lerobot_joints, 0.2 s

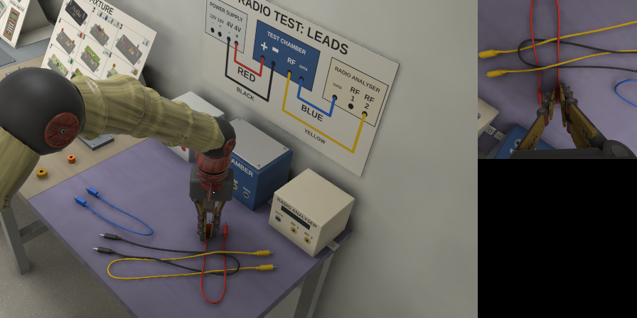R joints -5 18 29 83 0 50 -41, 640 59 20, 1 0 -100, -72 69 0, 10. Torso joints 64. Camera 100 -492 918, 56 50 -66, 72 -69 9
{"j1.pos": -5.4, "j2.pos": 18.0, "j3.pos": 28.7, "j4.pos": 82.7, "j5.pos": 0.3, "j6.pos": 50.0, "j7.pos": -41.0, "grip.pos": 8, "t1.pos": 64.3}

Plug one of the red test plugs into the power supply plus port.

{"j1.pos": -5.9, "j2.pos": 15.9, "j3.pos": 28.4, "j4.pos": 83.6, "j5.pos": 0.3, "j6.pos": 49.7, "j7.pos": -39.8, "grip.pos": 5, "t1.pos": 64.4}
